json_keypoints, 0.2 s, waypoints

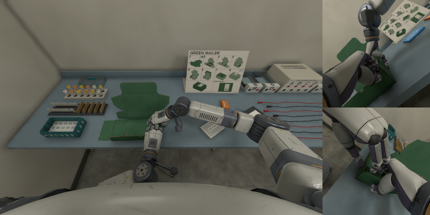R 437 19 45, 2 4 -100, 2 100 4, 43, tips 15 23 124, 21 80 125, 4 82 125, -13 79 122, -27 77 109. L 380 19 82, 61 -1 -79, -78 18 -60, 19, tips 16 -30 124, 21 -65 125, 4 -64 124, -12 -60 122, -28 -62 109. Base. Head 0 52. Camera 123 1 636, 62 0 -79, 0 -100 0
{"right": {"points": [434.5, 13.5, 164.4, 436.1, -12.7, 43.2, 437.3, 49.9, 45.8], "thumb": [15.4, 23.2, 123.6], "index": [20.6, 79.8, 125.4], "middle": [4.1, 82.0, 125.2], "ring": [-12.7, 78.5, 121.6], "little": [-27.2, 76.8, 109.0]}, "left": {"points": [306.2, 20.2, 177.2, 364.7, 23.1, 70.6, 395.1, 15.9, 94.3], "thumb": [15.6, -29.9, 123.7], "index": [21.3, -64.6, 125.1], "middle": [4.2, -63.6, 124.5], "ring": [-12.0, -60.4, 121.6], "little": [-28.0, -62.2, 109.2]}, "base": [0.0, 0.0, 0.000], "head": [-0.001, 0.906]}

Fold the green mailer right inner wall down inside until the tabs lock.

{"right": {"points": [436.7, -0.8, 154.7, 436.8, -17.3, 33.4, 437.8, 30.8, 36.4], "thumb": [15.0, 25.8, 123.5], "index": [20.6, 75.1, 125.3], "middle": [4.2, 80.5, 124.8], "ring": [-12.5, 76.4, 121.7], "little": [-27.3, 77.2, 109.0]}, "left": {"points": [308.1, 19.6, 176.3, 364.2, 23.2, 67.9, 398.8, 15.0, 94.7], "thumb": [14.7, -26.9, 124.9], "index": [21.3, -65.9, 126.0], "middle": [4.2, -66.6, 125.5], "ring": [-12.1, -67.1, 121.6], "little": [-28.0, -69.2, 109.2]}, "base": [0.0, -0.1, 0.000], "head": [-0.003, 0.907]}
